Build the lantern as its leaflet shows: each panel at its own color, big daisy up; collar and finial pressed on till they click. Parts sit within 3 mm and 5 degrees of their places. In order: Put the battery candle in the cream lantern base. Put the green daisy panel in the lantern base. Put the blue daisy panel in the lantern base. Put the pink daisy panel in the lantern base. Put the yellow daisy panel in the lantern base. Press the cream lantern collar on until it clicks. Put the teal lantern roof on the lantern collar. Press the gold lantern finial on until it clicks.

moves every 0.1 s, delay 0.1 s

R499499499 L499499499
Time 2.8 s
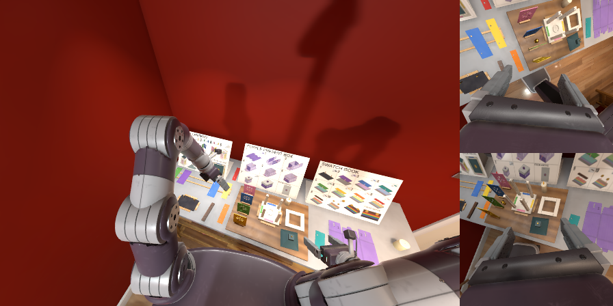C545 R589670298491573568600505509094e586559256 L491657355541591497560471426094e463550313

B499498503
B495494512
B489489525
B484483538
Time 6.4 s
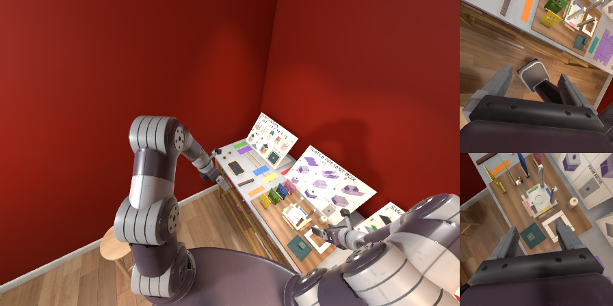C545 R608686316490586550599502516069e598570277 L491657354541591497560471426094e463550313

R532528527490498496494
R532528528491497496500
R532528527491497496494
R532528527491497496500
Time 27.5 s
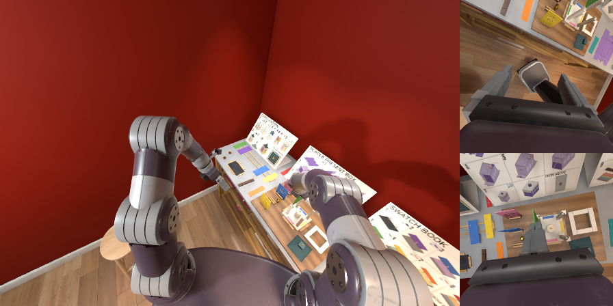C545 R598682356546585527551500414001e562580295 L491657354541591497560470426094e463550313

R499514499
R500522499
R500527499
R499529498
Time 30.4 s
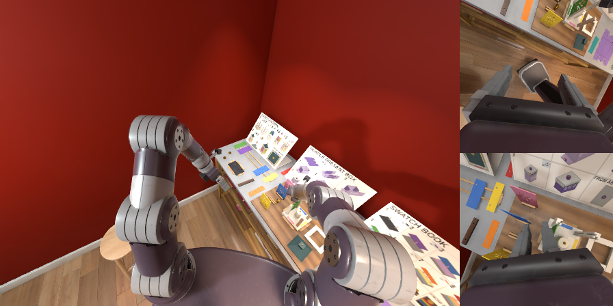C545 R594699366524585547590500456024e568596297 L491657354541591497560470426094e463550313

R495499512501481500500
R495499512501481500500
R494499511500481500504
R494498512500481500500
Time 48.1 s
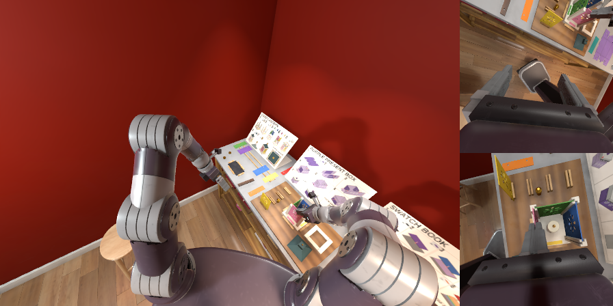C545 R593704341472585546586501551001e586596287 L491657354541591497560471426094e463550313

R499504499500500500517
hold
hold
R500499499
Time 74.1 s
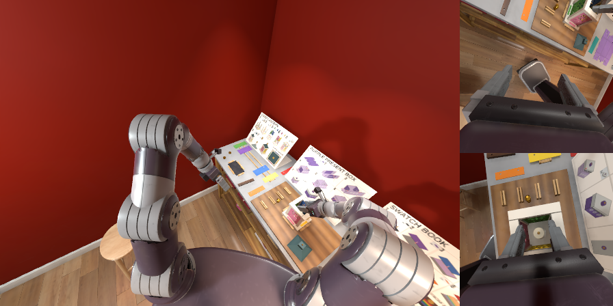C545 R601702348471582549586500550048e590599289 L491657354541591497560471426094e463549313

hold
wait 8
R498502499
R498505500
R498507500
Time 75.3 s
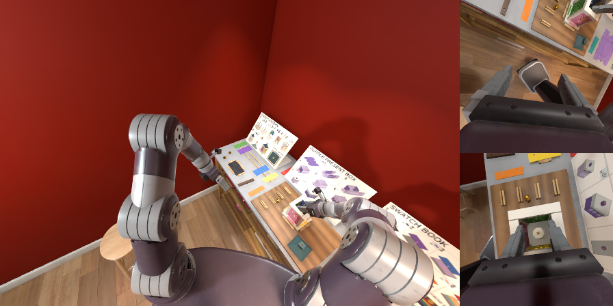C545 R601702348472582549586500550048e590599289 L491657354541591497560471426094e463549313

R498509500
R497512501
R497513501
hold
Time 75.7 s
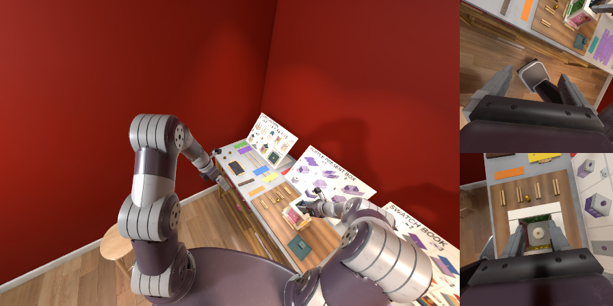C544 R602703349472582549586500550048e591600290 L491657355542591497560471426094e464550314

hold
R498510501
R498507500e497504500
R499503499e496502499
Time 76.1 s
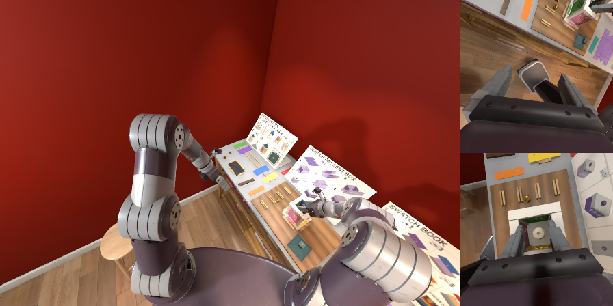C544 R602703349471582549586500550048e591600290 L491657355542591497560471426094e464550314

R499500499e497500498
R499497499
R499495499
R499494499
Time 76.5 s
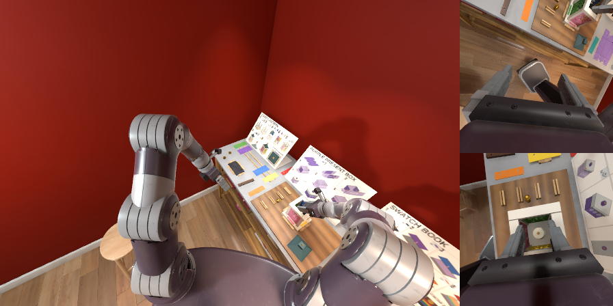C545 R601703348472582549586500550048e589600288 L491657354541591497560470426094e463550313

hold
hold
hold
hold
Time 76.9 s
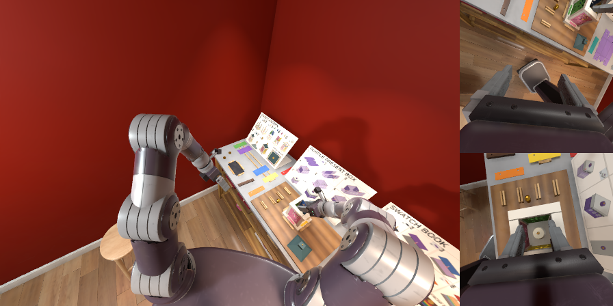C545 R601702348472583549586500550048e589599288 L491657354541591497560471426094e463549313

hold
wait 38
R499500498
R499502498
R499502499
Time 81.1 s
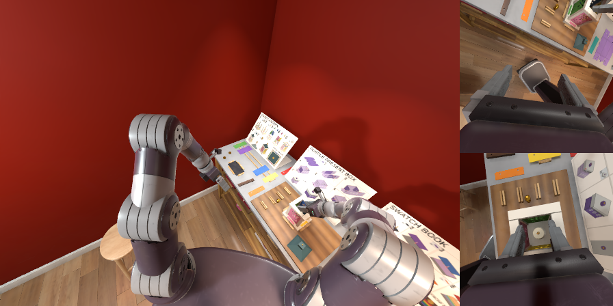C545 R601702348472582549586500550048e589600288 L491657354541591497560471426094e463550313

R499501499
hold
hold
hold
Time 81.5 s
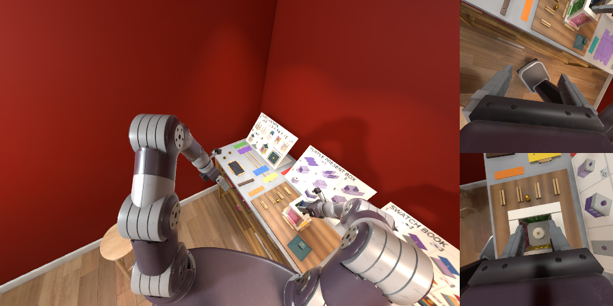C545 R601703348471582549586500550048e589600289 L491657354541591497560471426094e463550313

R499500499499500500490
R499500499499500500490
hold
hold
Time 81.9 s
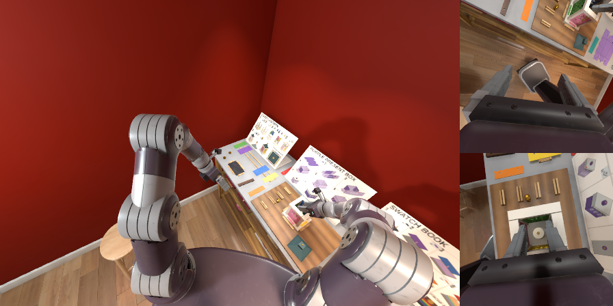C545 R601703348471583549586500550038e589600288 L491657354541591497560470426094e463550313

R499494499
R499485499
R498478492499499499500
R495474480499498499500
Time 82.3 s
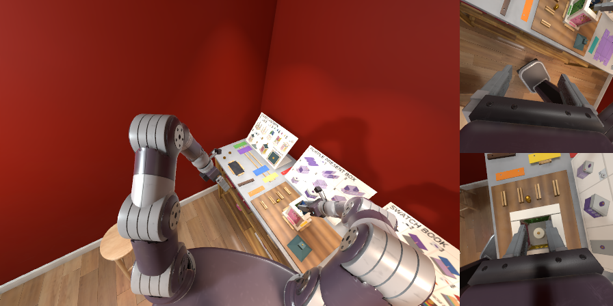C545 R601698347472583548586500551038e588596287 L491657354541591497560470426094e463550313

R493481466498497499504e496472484 Le500500500
R491496455497497499500e502478486 Le500500499
R490508449497497499507e505486486 Le500502500
R490513448497497498500e506491486 Le500501499
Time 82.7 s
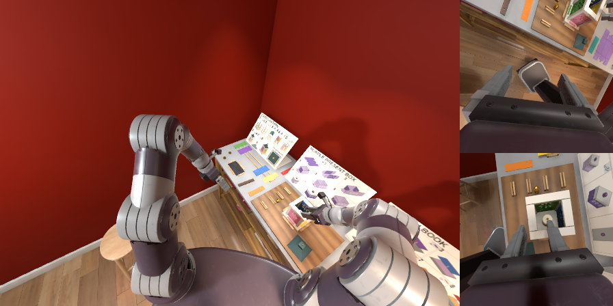C545 R598695331472585545584500554047e588587281 L491657354541591497560470426094e463550313

R489515449497497498503e506495485
R489517451497497499500e511500488 Le500499501
R491523458497497499500e513508490
R493530468496498499500e515518496
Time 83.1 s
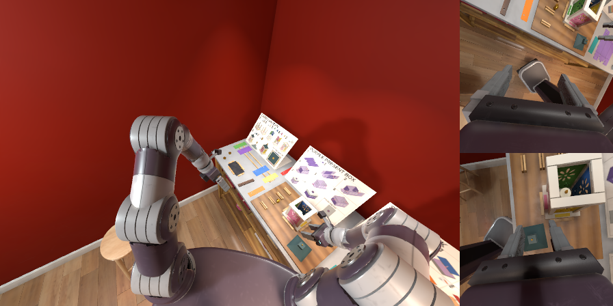C545 R594703312472587542582499557050e592587275 L491658354541591497560470426094e463551313

R495531479497498499500e514522502
R498526489498498499500e510520503 Le500501499
R499517495499499499503e507514505
R499507498
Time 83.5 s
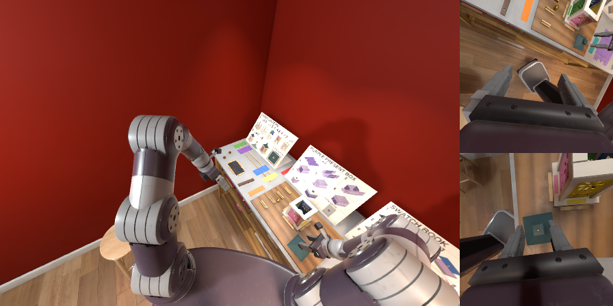C545 R593713306472588538581500559053e596594276 L491657354541591497560471426094e463550313

R499502498
hold
hold
hold
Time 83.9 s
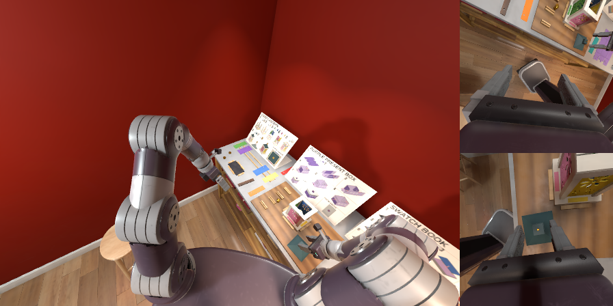C545 R593714306472588538581500559053e597595276 L491657354541591497560471426094e463550313

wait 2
R498508500500500500494
R498516501500499500490
R499522501
R500521500
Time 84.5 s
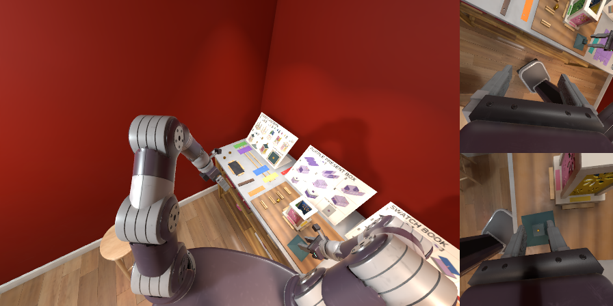C545 R593718307472588538580500559043e598601277 L491657354541591497560471426094e463550313

R499516499
R499509499
R499504499
hold
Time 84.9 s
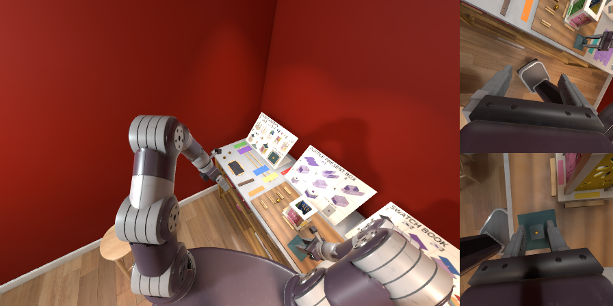C545 R592724307471588538580500559043e598605277 L491657354541591497560471426094e463550313

hold
R500499499500500499460
R500499499500500500460
R500499499500500500469
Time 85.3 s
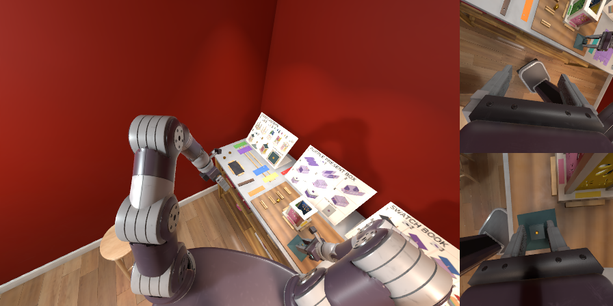C545 R593725307472588538580500559027e598606277 L491657354541591497560471426094e463550313

hold
hold
hold
R499489500500501500500
R499478500
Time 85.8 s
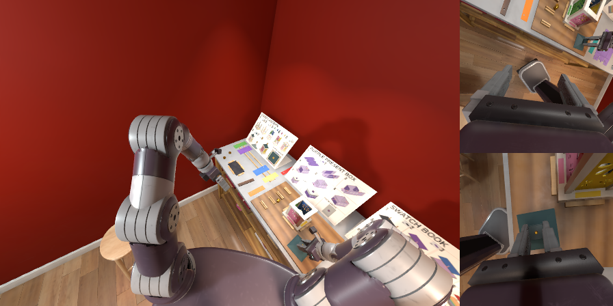C545 R593725306472588538580500559027e598606277 L491657354541591497560471426094e463550313

R499466499500501500500
R499457499500501500500
R499450500500502501500
R499447501
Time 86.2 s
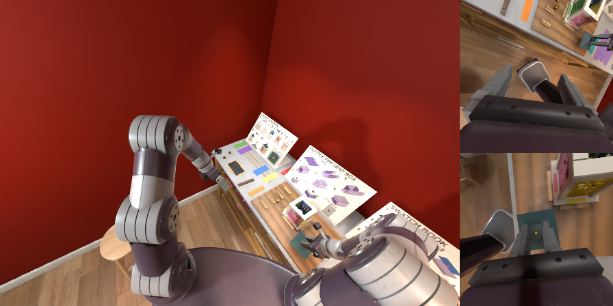C545 R593707307474589539582499557027e594588275 L491657354541591497560470426094e463550313

R500447503500501501500
R501449508500501501500
R503454519500502501500
R505463531
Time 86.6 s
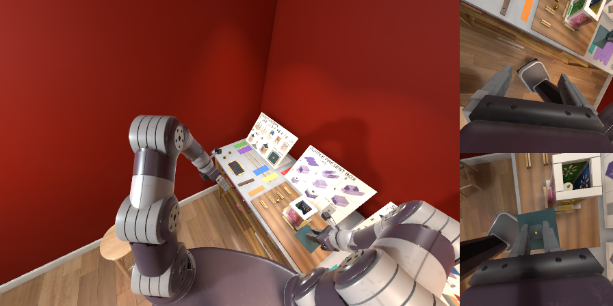C545 R594686311475589539584500555027e589570274 L491657355541591497560471426094e463550313

R507477542501501501500
R509491549501502501500
R511501551501503500500
R511506550
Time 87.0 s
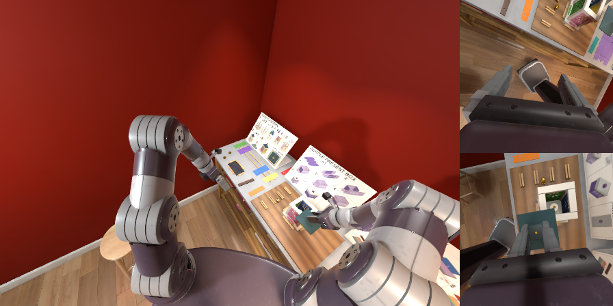C545 R597681329475589539585501553027e589569284 L491657354541591497560471426094e463550313

R510508548501502499500
R508508543502502500500
R505511528502502500500
R503513513
